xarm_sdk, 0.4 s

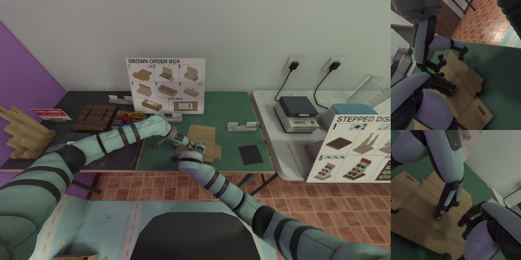R 436 -20 741, 8 -4 -100, 90 -42 9, 31, tips 13 8 92, 13 67 92, 5 37 62. L 478 57 742, 14 -2 -99, 18 98 1, 81, tips 13 11 103, 18 -90 104, 1 -86 105. Base. Head 0 45. Camera 146 -2 1340, 59 0 -81, 0 -100 0
right.set_servo_cartesian([436.0, -19.9, 740.9, 175.0, 0.0, 65.0])
right.set_gripper_position(330)
right.move_thumb(12.5, 8.1, 91.7)
right.move_index(13.4, 67.5, 91.6)
right.move_middle(5.0, 36.6, 62.3)
left.set_servo_cartesian([478.5, 56.8, 742.3, 179.6, 8.0, 169.8])
left.set_gripper_position(850)
left.move_thumb(12.6, 11.2, 103.0)
left.move_index(17.7, -89.7, 104.0)
left.move_middle(1.1, -86.4, 105.3)
base.move(0.0, 0.0, 0.0)
head.move(0.1, 45.0)

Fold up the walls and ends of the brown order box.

right.set_servo_cartesian([451.1, -21.8, 753.6, 174.9, 0.0, 64.8])
right.set_gripper_position(262)
right.move_thumb(15.5, 13.7, 89.2)
right.move_index(13.4, 67.6, 91.6)
right.move_middle(5.0, 36.6, 61.6)
left.set_servo_cartesian([477.9, 62.5, 730.4, 176.9, 7.1, 169.4])
left.set_gripper_position(758)
left.move_thumb(12.7, 11.0, 103.1)
left.move_index(18.1, -90.5, 103.8)
left.move_middle(5.6, -68.9, 107.3)
base.move(0.1, 0.0, 0.0)
